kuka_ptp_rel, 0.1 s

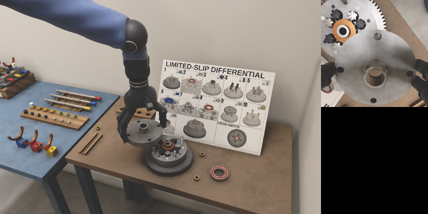R joints 120 1 117 108 55 20 62, 610 -663 918, 1 0 -100, -17 98 0, 125, tips 0 -74 177, 15 74 179, -15 73 178. Torso joints 617. Base. Camera -131 -587 1524, 81 -15 -57, -22 -97 -6

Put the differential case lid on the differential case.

PTP_REL {A1 0.01, A2 1.53, A3 -1.00, A4 -0.51, A5 0.29, A6 0.26, A7 -1.32}
GRIP(109.7)
